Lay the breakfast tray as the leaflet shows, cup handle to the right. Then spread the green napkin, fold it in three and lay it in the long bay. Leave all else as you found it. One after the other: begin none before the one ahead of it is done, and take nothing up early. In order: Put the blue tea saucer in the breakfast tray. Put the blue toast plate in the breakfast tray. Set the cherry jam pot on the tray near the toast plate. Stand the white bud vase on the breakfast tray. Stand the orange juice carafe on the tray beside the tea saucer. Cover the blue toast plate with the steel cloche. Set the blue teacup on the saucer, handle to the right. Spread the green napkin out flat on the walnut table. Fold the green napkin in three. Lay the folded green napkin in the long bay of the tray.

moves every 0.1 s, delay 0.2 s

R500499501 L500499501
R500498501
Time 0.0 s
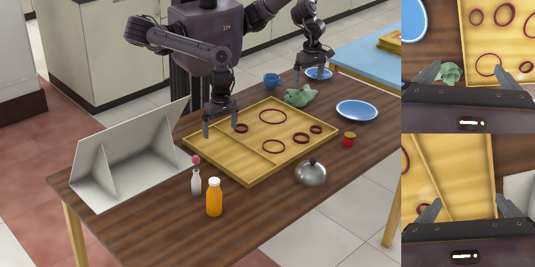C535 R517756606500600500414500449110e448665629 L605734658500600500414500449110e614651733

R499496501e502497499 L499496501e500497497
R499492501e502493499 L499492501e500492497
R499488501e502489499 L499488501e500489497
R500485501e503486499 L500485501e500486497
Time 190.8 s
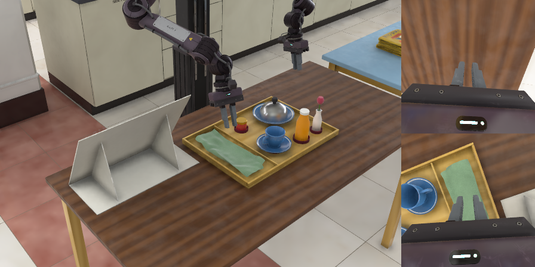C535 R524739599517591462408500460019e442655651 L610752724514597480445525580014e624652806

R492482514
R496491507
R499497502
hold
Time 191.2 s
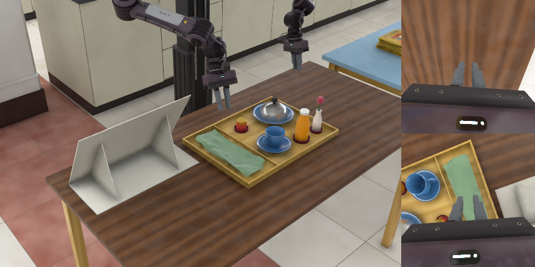C535 R521730605516591463408500460019e437650652 L610752724514597480445525580014e624652806

hold
R497497506500500500540 L499498502500500500540
R495495513500500500540 L498496503500500500540
R492492521500500500540 L496493505500500500540
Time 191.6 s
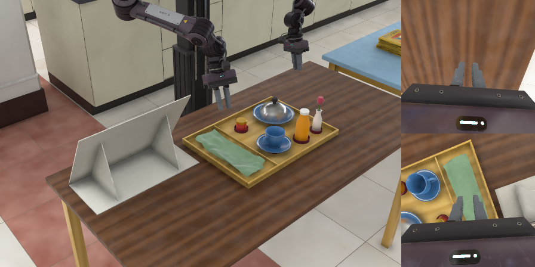C535 R520730606516591463408500460019e436649652 L610752724514597480445524580014e625652806

R490489527500500500540 L495491506500500500540
R489487531500500500540 L495491507500500500540
R488487533500500500530 L495490507500500500540
R487487533 L495490506500500500537
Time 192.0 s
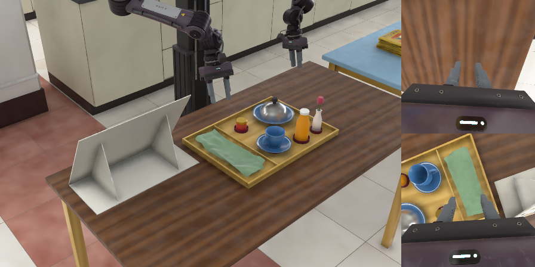C535 R517726617516591463408500460059e431644653 L608749726514597480445524580043e625650807

R488488533 L495490506
R488488532 L495490506
R489489530 L495491506
R492492523 L496493505
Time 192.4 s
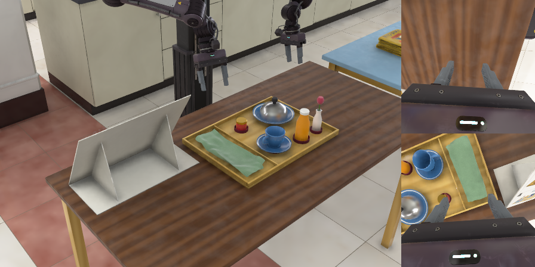C535 R512720631516591463408500460079e426636654 L606744729514597480445524580071e626647809

R494495515 L498496503
R497497507 L499498501
R499499502
hold
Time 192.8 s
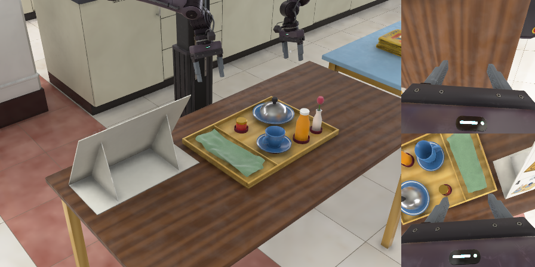C535 R510718638516591463408500460079e425633654 L605742730514597480445524580080e626645810

R499500501
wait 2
L500500502
hold
L500499502
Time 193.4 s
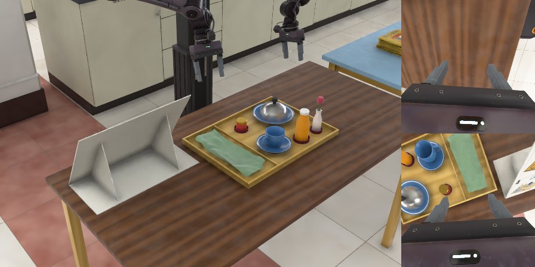C535 R510718638516591463408500460079e425633654 L605742730514597480445524580080e626645810

hold
hold
hold
hold
